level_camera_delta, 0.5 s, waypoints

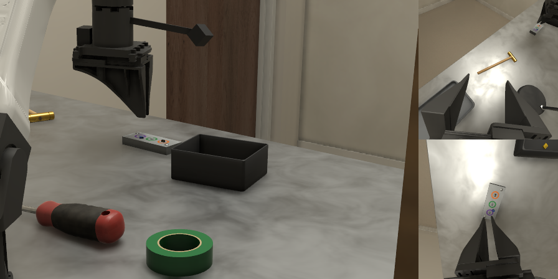R -92 237 977, -2 100 3, -19 2 -98, 13. L -417 173 1182, 76 65 6, -2 12 -99, 75. Camera 291, 0 28 96, 100 -2 0

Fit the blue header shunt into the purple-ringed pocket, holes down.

R500506502499577502500 L500500500
